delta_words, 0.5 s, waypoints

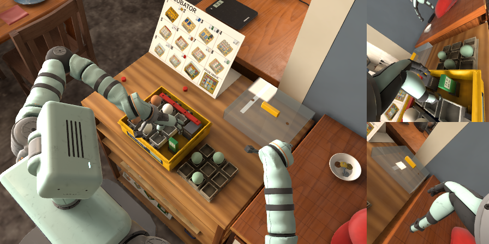R 301 956 476, 0 100 0, 68 0 74, 81, tips 12 -9 103, 18 87 105, 3 88 105. L -43 1023 619, 10 99 1, -99 10 -13, 53, tips 12 -6 104, 18 -72 106, 3 -72 105. Base. Camera 1999, 0 84 55, 100 0 0

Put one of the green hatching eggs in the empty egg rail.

R up 1 near 1 tipaway 0t500500500i500500499m500500500 L right 91 down 18 near 49 tipaway 1 ccw 4 tipright 2 open 2t500500500i500499500m500499500 B500500500
